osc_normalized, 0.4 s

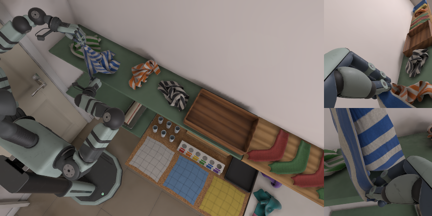R 491 83 478, 31 81 -49, 93 -36 0, 0, tips 13 38 105, 19 44 106, 2 38 104, -11 38 102. L 531 82 730, 9 -48 -87, -47 75 -47, 0, tips 13 -36 105, 18 -41 105, 2 -40 106, -10 -38 102. Base. Camera 154 -558 1431, 39 18 -91, 53 -85 6

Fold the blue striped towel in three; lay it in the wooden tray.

[0.007, -0.192, 0.161, -0.170, -0.079, 0.104, 1.00, 0.000, 0.000, 0.000, 0.000, 0.000, 0.000, 0.000, 0.000, 0.000, 0.000, 0.000, 0.000, -0.028, 0.087, 0.011, 0.000, -0.020, 0.159, 1.00, 0.000, 0.000, 0.000, 0.000, 0.000, 0.000, 0.000, 0.000, 0.000, 0.000, 0.000, 0.000, 0.000, 0.000, 0.000]
